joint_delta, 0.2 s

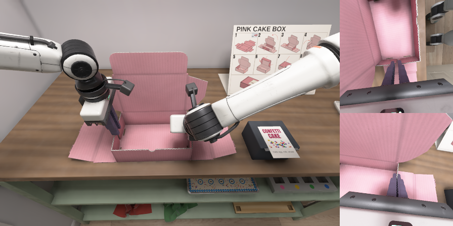R joints 110 15 -129 115 -129 62 -64, 514 -63 906, 62 2 -78, 2 -100 0, 2. L joints 116 37 -124 107 100 -65 -26, 472 178 937, 12 0 -99, -99 -2 -12, 13. Torso joints 372. Base. Head 0 46. Camera 150 0 1343, 70 0 -72, 0 -100 0

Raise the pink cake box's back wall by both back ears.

R515506508520519508498518 L490498497496493507500501 B500500500
